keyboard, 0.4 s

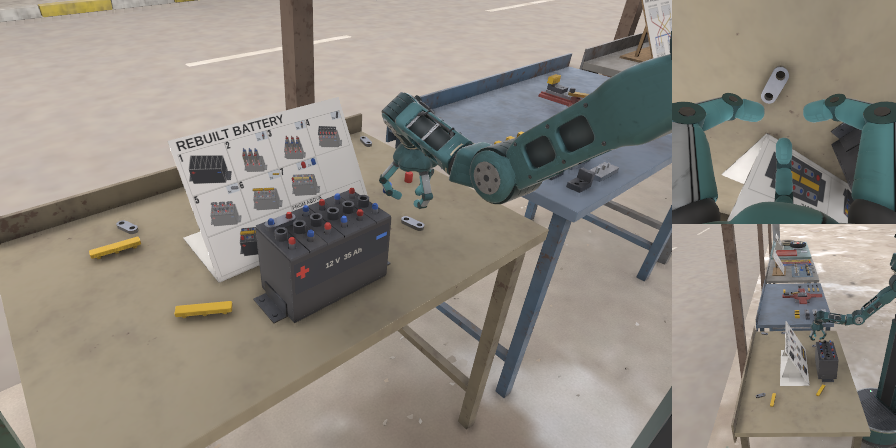R 179 584 935, 0 100 -1, -66 -1 -75, 44, tips 0 -31 137, 26 15 137, -26 15 137. Base. Camera 664, 0 57 82, 100 -1 0

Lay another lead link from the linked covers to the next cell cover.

> d5 f6 w4 e1 x1
